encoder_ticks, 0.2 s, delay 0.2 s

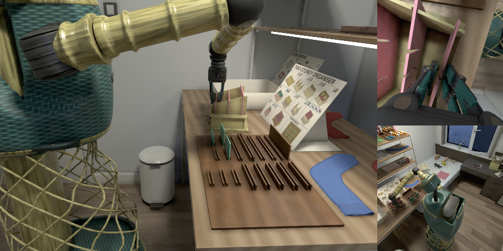R joints 106 13 69 103 102 71 12, 645 145 115, 0 0 -100, -95 30 0, 22. Torso joints 605. Base. Camera 299 -1028 460, 17 91 -37, 98 -18 1
3253,2194,2835,3217,3209,2850,2187,22,605,0,0,2048

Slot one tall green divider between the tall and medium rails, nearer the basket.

3276,2210,2849,3228,3231,2868,2179,22,605,0,0,2048
